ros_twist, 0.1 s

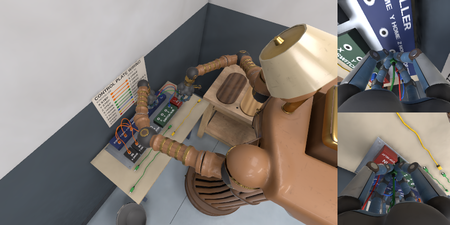R 570 -250 129, 17 13 -98, 12 98 15, 9, tips 0 -14 178, 14 0 178, 0 15 178, -15 0 177. L 771 -105 84, -2 -16 -99, 93 37 -7, 8, tips 0 12 175, 13 -1 177, 1 -16 177, -16 -2 175. Base. Camera 230 510 1221, 28 -46 -84, -86 -50 -1

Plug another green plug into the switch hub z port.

right_twist: {linear: {x: 0.007, y: -0.001, z: -0.005}, angular: {x: 0.00, y: 0.00, z: 0.00}}
right_gripper: {position: 0.000}
right_thumb: {thumb_x: 0.000, thumb_y: 0.000, thumb_z: 0.000}
right_index: {index_x: 0.000, index_y: 0.000, index_z: 0.000}
right_middle: {middle_x: 0.000, middle_y: 0.000, middle_z: 0.000}
right_ring: {ring_x: 0.000, ring_y: 0.000, ring_z: 0.000}
left_twist: {linear: {x: 0.007, y: 0.004, z: 0.040}, angular: {x: 0.00, y: 0.00, z: 0.00}}
left_gripper: {position: 0.000}
left_thumb: {thumb_x: 0.000, thumb_y: 0.000, thumb_z: 0.000}
left_index: {index_x: 0.000, index_y: 0.000, index_z: 0.000}
left_middle: {middle_x: 0.000, middle_y: 0.000, middle_z: 0.000}
left_ring: {ring_x: 0.000, ring_y: 0.000, ring_z: 0.000}
cmd_vel: {linear: {x: 0.000, y: 0.000}, angular: {z: 0.00}}
